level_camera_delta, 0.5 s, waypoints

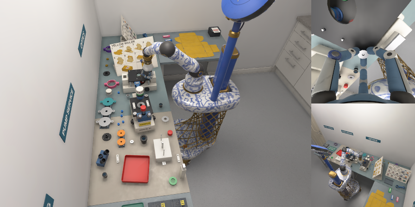R -61 1135 1308, 0 100 0, 99 0 15, 20, tips 0 -18 145, 16 9 145, -15 10 146. Base. Camera 2093, 0 75 66, 100 0 0

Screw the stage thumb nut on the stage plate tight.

R501500500500546500504t500497500i502501501m498501501
